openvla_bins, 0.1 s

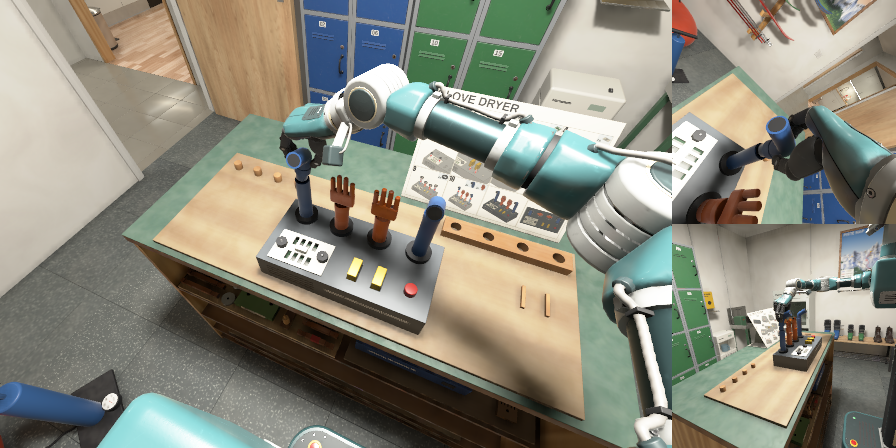R -62 -129 601, -9 40 91, -91 -41 9, 23, tips 15 28 124, 24 66 125, 6 65 124, -10 43 56, -22 42 51. Base. Camera 656, 0 -61 -79

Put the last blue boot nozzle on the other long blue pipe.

129 129 129 128 128 128 22 128 128 128 128 128 128 128 128 128 128 128 128 128 128 128 128 128 128
